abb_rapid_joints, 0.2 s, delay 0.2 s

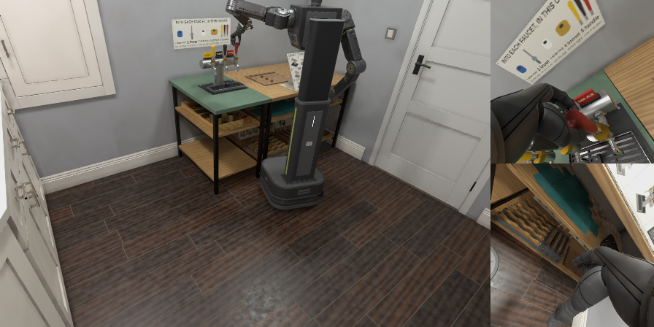R joints -39 13 0 83 1 -11 -2, 164 -299 660, -7 -19 -98, 99 13 -10, 81, tips 13 -10 103, 18 89 104, 3 90 105, -10 90 102, -24 88 86. L joints 109 55 -128 99 57 -61 91, 576 343 1083, -1 0 -100, -84 -54 1, 29, tips 13 -18 105, 20 -59 106, 5 -60 105, -9 -34 56, -18 -33 50. Torso joints 865. Base. Camera -1683 953 1515, 80 -26 -55, -28 -96 5
T_ROB_R: MoveAbsJ [-39.4,12.6,0.1,82.7,1.0,-11.1,-1.7], vmax, fine, tool0;
T_ROB_R: g_MoveTo 80.6;
T_ROB_R: Set_thumb [12.6,-10.4,103.3];
T_ROB_R: Set_index [17.7,89.0,104.2];
T_ROB_R: Set_middle [3.4,89.7,105.3];
T_ROB_R: Set_ring [-10.5,90.0,102.2];
T_ROB_R: Set_little [-23.6,87.9,85.7];
T_ROB_L: MoveAbsJ [109.1,54.8,-127.9,99.2,57.3,-61.2,90.6], vmax, fine, tool0;
T_ROB_L: g_MoveTo 28.7;
T_ROB_L: Set_thumb [12.7,-18.3,104.5];
T_ROB_L: Set_index [19.9,-59.2,105.8];
T_ROB_L: Set_middle [5.0,-60.1,105.3];
T_ROB_L: Set_ring [-8.5,-33.8,55.5];
T_ROB_L: Set_little [-18.2,-33.1,50.0];
Set_torso [865.0];
Set_base [0.0,0.0,0.0];

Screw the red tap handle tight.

T_ROB_R: MoveAbsJ [-39.5,12.6,0.1,82.7,1.0,-11.0,-1.7], vmax, fine, tool0;
T_ROB_R: Set_thumb [12.5,-10.3,103.3];
T_ROB_R: Set_index [17.8,89.0,104.3];
T_ROB_R: Set_middle [3.3,89.6,105.3];
T_ROB_R: Set_ring [-10.6,89.9,102.2];
T_ROB_R: Set_little [-23.7,87.8,85.8];
T_ROB_L: MoveAbsJ [107.5,58.7,-124.9,99.7,57.8,-55.0,77.2], vmax, fine, tool0;
T_ROB_L: g_MoveTo 23.5;
T_ROB_L: Set_thumb [12.7,-18.0,104.5];
T_ROB_L: Set_index [19.9,-54.8,104.9];
T_ROB_L: Set_middle [4.9,-52.4,105.3];
T_ROB_L: Set_ring [-8.6,-33.9,55.3];
T_ROB_L: Set_little [-18.0,-33.1,50.0];
Set_base [-0.1,0.0,0.0];
